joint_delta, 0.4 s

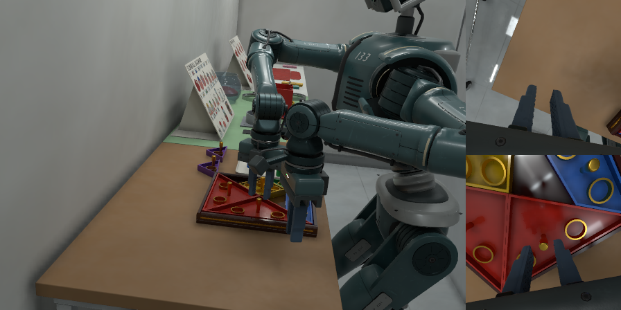R joints 96 -8 -109 95 -85 69 33, 320 116 73, 0 1 -100, -93 38 0, 28. L joints 105 108 -109 138 -96 90 -136, 244 395 121, 0 0 -100, 24 -97 0, 20. Torso joints 382. Base. Camera 297 1179 517, 8 -94 -32, -99 -11 8

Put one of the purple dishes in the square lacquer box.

R536641504604508509479500 L500501500500500500499500
